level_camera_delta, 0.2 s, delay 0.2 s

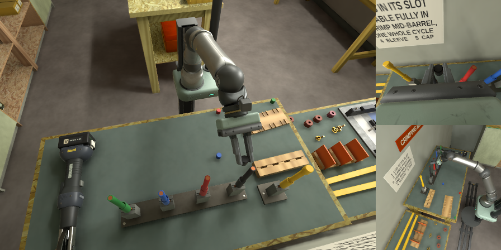R 161 508 205, 19 53 -82, -97 0 -23, 22. Base. Camera 1938, 1 85 53, 100 -1 0

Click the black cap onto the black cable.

R525503490500502500494 B500500500
